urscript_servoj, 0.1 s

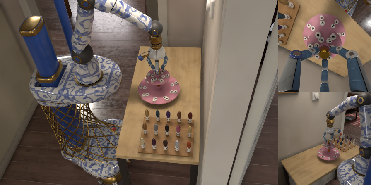R joints 14 12 16 115 -4 53 -91, 448 5 1008, 1 1 -100, -9 100 1, 37, tips 0 -26 147, 23 13 147, -23 13 147. Torso joints 540. Base. Camera 617 -1146 2070, -16 67 -73, 99 15 -9
servoj([0.2360, 0.2143, 0.2749, 2.0023, -0.0650, 0.9272, -1.5933])
rq_move(189)
set_thumb([0.000, -0.026, 0.147])
set_index([0.023, 0.013, 0.147])
set_middle([-0.023, 0.013, 0.147])
set_torso([0.540])
set_base([0.000, 0.000, 0.0000])

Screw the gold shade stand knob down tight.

servoj([0.3458, 0.2230, 0.3983, 2.0016, -0.1000, 0.9289, -2.0249])
set_index([0.023, 0.013, 0.146])
set_middle([-0.022, 0.014, 0.147])
set_base([0.000, 0.000, 0.0003])
